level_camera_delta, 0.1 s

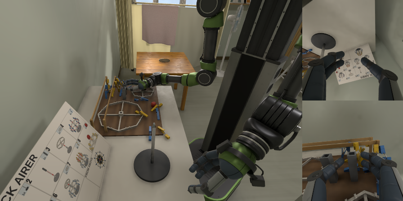R -156 588 981, -100 9 -5, -5 0 100, 40, tips 0 -29 145, 12 28 147, -12 28 147. L 124 404 226, -59 81 4, -38 -24 -89, 40, tips 0 29 146, 12 -28 146, -12 -28 146. Base. Camera 662, 2 58 81, 100 -3 0

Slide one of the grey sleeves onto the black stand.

R499501499500500500501t500500500i500501500m500501500 L500500500500500500501t500500499i500500500m500500500 B500500500
